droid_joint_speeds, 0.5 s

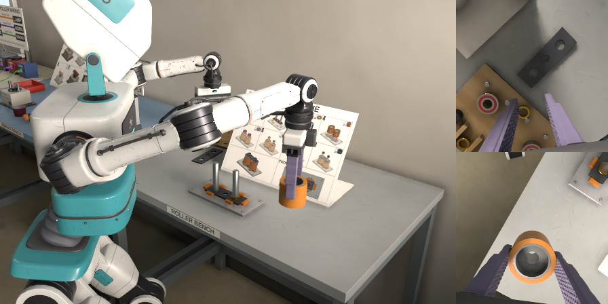R joints 114 15 -107 59 -65 93 -119, 569 -119 967, 0 0 -100, 35 94 0, 69. L joints 123 89 -112 98 -87 101 -64, 368 521 888, 0 -1 -100, -96 -29 0, 44. Torso joints 259. Base. Camera 358 -1155 1519, 4 92 -40, 100 -4 1

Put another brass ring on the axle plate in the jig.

[0.00, 0.00, 0.00, 0.00, 0.00, 0.00, 0.00, 0.54, -0.13, -0.03, -0.03, -0.30, -0.04, -0.16, -0.28, 0.66, 0.000, 0.000, 0.000, 0.000]
